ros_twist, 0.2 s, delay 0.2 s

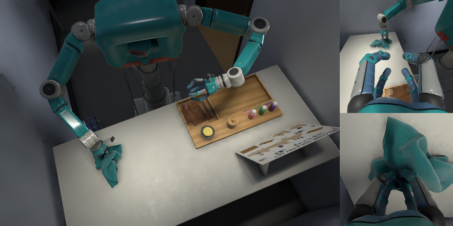R 524 -317 51, 0 0 -100, 89 -46 0, 6, tips 0 -8 126, 11 0 125, 0 11 125, -10 0 125. L 403 195 331, 0 -94 -34, -70 -24 67, 40, tips 0 27 123, 27 0 123, 0 -26 123, -26 0 123. Base. Camera 993 62 1355, -44 1 -90, 16 99 -6

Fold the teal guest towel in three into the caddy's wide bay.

right_twist: {linear: {x: -0.001, y: -0.002, z: 0.065}, angular: {x: 0.00, y: 0.00, z: 0.00}}
right_gripper: {position: 0.000}
right_thumb: {thumb_x: 0.000, thumb_y: 0.000, thumb_z: 0.000}
right_index: {index_x: 0.000, index_y: 0.000, index_z: 0.000}
right_middle: {middle_x: 0.000, middle_y: 0.000, middle_z: 0.000}
right_ring: {ring_x: 0.000, ring_y: 0.000, ring_z: 0.000}
left_twist: {linear: {x: 0.000, y: 0.000, z: 0.000}, angular: {x: 0.00, y: 0.00, z: 0.00}}
left_gripper: {position: 0.040}
left_thumb: {thumb_x: 0.000, thumb_y: 0.000, thumb_z: 0.000}
left_index: {index_x: 0.000, index_y: 0.000, index_z: 0.000}
left_middle: {middle_x: 0.000, middle_y: 0.000, middle_z: 0.000}
left_ring: {ring_x: 0.000, ring_y: 0.000, ring_z: 0.000}
cmd_vel: {linear: {x: 0.000, y: 0.000}, angular: {z: 0.00}}
